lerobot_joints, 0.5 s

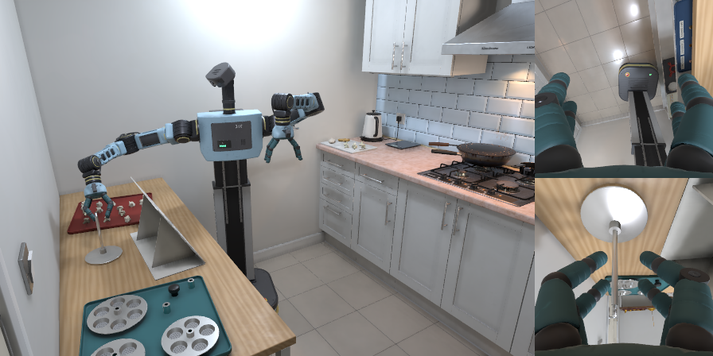R joints 131 107 -130 87 -81 62 54, 440 -579 154, 52 17 -83, -26 97 3, 34, tips 19 -25 131, 19 25 131, -19 25 131, -19 -25 131. L joints 123 32 -106 79 -64 97 -45, 513 161 357, 0 0 -100, 0 -100 0, 112, tips 19 66 131, 19 -66 131, -19 -66 131, -19 66 131. Torso joints 772. Base. Camera 1876 -171 760, -93 18 -33, 20 98 -3
{"right_j1.pos": 130.6, "right_j2.pos": 106.8, "right_j3.pos": -129.6, "right_j4.pos": 87.0, "right_j5.pos": -80.8, "right_j6.pos": 61.8, "right_j7.pos": 54.5, "right_grip.pos": 30, "right_thumb_x.pos": 18.6, "right_thumb_y.pos": -25.1, "right_thumb_z.pos": 131.3, "right_index_x.pos": 18.6, "right_index_y.pos": 24.9, "right_index_z.pos": 130.9, "right_middle_x.pos": -18.6, "right_middle_y.pos": 24.8, "right_middle_z.pos": 130.9, "right_ring_x.pos": -18.6, "right_ring_y.pos": -24.9, "right_ring_z.pos": 130.9, "left_j1.pos": 122.5, "left_j2.pos": 32.0, "left_j3.pos": -105.7, "left_j4.pos": 79.4, "left_j5.pos": -63.7, "left_j6.pos": 97.4, "left_j7.pos": -44.6, "left_grip.pos": 100, "left_thumb_x.pos": 18.6, "left_thumb_y.pos": 66.1, "left_thumb_z.pos": 131.0, "left_index_x.pos": 18.6, "left_index_y.pos": -66.1, "left_index_z.pos": 131.0, "left_middle_x.pos": -18.6, "left_middle_y.pos": -66.1, "left_middle_z.pos": 131.0, "left_ring_x.pos": -18.6, "left_ring_y.pos": 66.1, "left_ring_z.pos": 131.0, "t1.pos": 772.1, "forward.pos": 0.0, "left.pos": 0.0, "turn_left.pos": 0.0}

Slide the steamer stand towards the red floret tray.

{"right_j1.pos": 130.0, "right_j2.pos": 105.1, "right_j3.pos": -144.3, "right_j4.pos": 76.7, "right_j5.pos": -51.6, "right_j6.pos": 43.6, "right_j7.pos": 23.3, "right_grip.pos": 30, "right_thumb_x.pos": 18.6, "right_thumb_y.pos": -25.5, "right_thumb_z.pos": 131.0, "right_index_x.pos": 18.6, "right_index_y.pos": 24.5, "right_index_z.pos": 131.1, "right_middle_x.pos": -18.6, "right_middle_y.pos": 24.5, "right_middle_z.pos": 131.1, "right_ring_x.pos": -18.6, "right_ring_y.pos": -24.5, "right_ring_z.pos": 131.1, "left_j1.pos": 122.5, "left_j2.pos": 32.0, "left_j3.pos": -105.6, "left_j4.pos": 79.4, "left_j5.pos": -63.7, "left_j6.pos": 97.5, "left_j7.pos": -44.7, "left_grip.pos": 100, "left_thumb_x.pos": 18.6, "left_thumb_y.pos": 66.1, "left_thumb_z.pos": 131.0, "left_index_x.pos": 18.6, "left_index_y.pos": -66.1, "left_index_z.pos": 131.0, "left_middle_x.pos": -18.6, "left_middle_y.pos": -66.1, "left_middle_z.pos": 131.0, "left_ring_x.pos": -18.6, "left_ring_y.pos": 66.1, "left_ring_z.pos": 131.0, "t1.pos": 771.5, "forward.pos": 0.2, "left.pos": 0.1, "turn_left.pos": 0.0}
